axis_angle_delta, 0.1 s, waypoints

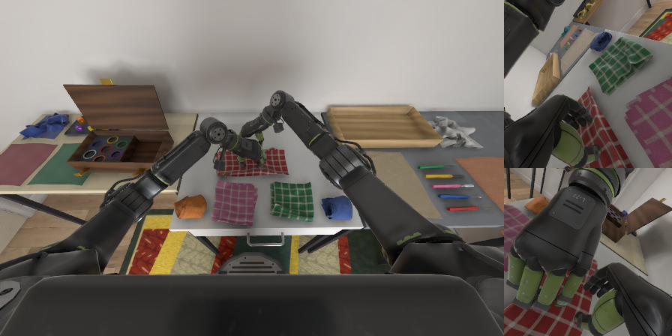R 570 2 829, -7 0 -100, 0 100 0, 40, tips 15 20 124, 21 74 125, 4 74 125, -13 75 122, -28 77 109. L 481 2 831, 16 -2 -99, 0 100 -2, 40, tips 15 -19 124, 21 -74 126, 4 -74 125, -13 -75 122, -28 -77 109. Base. Head 0 55. Camera 96 0 1362, 57 0 -82, 0 -100 0

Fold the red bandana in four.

right position: -0.2 0.3 -1.8; rotation: 0.00 -0.13 -0.99 0.9; gripper: 4.0; thumb: 0.0 0.0 0.0; index: 0.0 0.0 0.0; middle: 0.0 0.0 0.0; ring: 0.0 0.0 0.0; little: 0.0 0.0 0.0
left position: -0.1 -0.1 -1.9; rotation: 0.33 0.22 0.92 0.4; thumb: 0.0 0.0 0.0; index: 0.0 0.0 0.0; middle: 0.0 0.0 0.0; ring: 0.0 0.0 0.0; little: 0.0 0.0 0.0
base: 0.0 0.0 0.0
head: -0.2 0.0
